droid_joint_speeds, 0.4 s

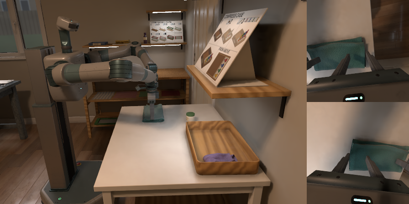R joints 100 30 -112 105 -83 65 -108, 585 -103 42, 0 12 -99, 1 99 12, 64. L joints 102 31 -115 105 98 -63 69, 585 115 42, 0 -12 -99, 0 99 -12, 64. Torso joints 633. Base. Camera 613 -1418 594, -1 94 -33, 100 0 -3

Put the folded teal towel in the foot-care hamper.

[-0.03, -0.01, -0.04, -0.01, -0.04, -0.05, 0.00, 0.50, -0.05, -0.01, -0.02, -0.02, -0.05, 0.04, 0.01, 0.50, -0.001, 0.000, 0.000, 0.000]
